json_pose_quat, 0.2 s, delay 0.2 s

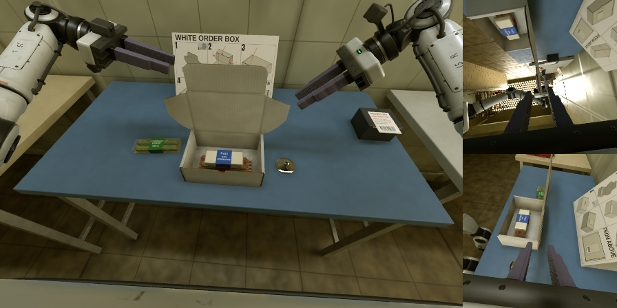R 585 -170 228, 2 69 -73, 100 -3 0, 34. L 595 186 313, -3 -96 -29, 100 -3 1, 34. Base. Head 3 52. Camera 145 4 527, 62 3 -78, 5 -100 0
{"right": {"position": [0.585, -0.170, 0.228], "rotation": [0.257, -0.666, -0.648, -0.265], "gripper": 0.034}, "left": {"position": [0.595, 0.186, 0.313], "rotation": [0.417, 0.580, 0.557, -0.425], "gripper": 0.034}, "base": [0.000, 0.000, 0.000], "head": [0.049, 0.902]}

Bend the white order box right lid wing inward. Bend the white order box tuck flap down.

{"right": {"position": [0.585, -0.150, 0.207], "rotation": [0.254, -0.667, -0.649, -0.262], "gripper": 0.025}, "left": {"position": [0.594, 0.159, 0.306], "gripper": 0.025}}
